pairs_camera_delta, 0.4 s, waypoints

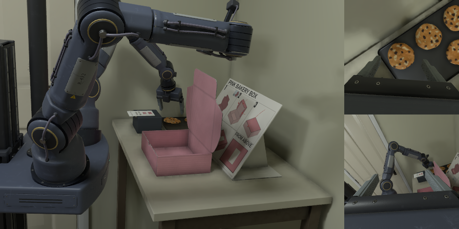R 59 -223 1100, -40 -22 89, 85 26 45, 110. L -2 -24 1850, 11 76 64, 92 17 -36, 97. Base. Camera 587, 6 -95 -29

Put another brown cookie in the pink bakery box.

R: position x=+0 y=+0 z=+0 rotation rx=+0.0 ry=+0.0 rz=-0.1 | L: position x=+6 y=+46 z=+35 rotation rx=+0.4 ry=-0.7 rz=-0.3 | base forward=+0 left=+0 turn_left=+0.0
